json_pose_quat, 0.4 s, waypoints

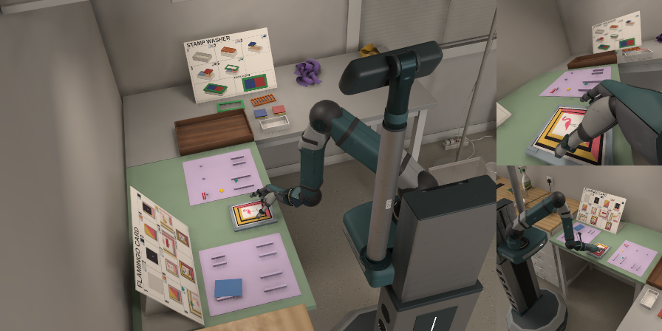R 407 427 44, 1 82 -57, 100 -1 0, 67, tips 16 -10 124, 15 100 125, 7 43 75. Base. Camera -828 610 1360, 74 -10 -67, -21 -97 -9
{"arm": {"position": [0.407, 0.427, 0.044], "rotation": [0.325, -0.629, -0.626, -0.327], "gripper": 0.067, "thumb": [0.016, -0.010, 0.124], "index": [0.015, 0.100, 0.125], "middle": [0.007, 0.043, 0.075]}, "base": [0.000, 0.000, 0.000]}

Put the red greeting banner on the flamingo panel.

{"arm": {"position": [0.403, 0.437, 0.059], "rotation": [0.303, -0.614, -0.661, -0.308], "gripper": 0.055, "thumb": [0.015, 0.002, 0.124], "index": [0.015, 0.093, 0.125], "middle": [0.006, 0.043, 0.074]}}
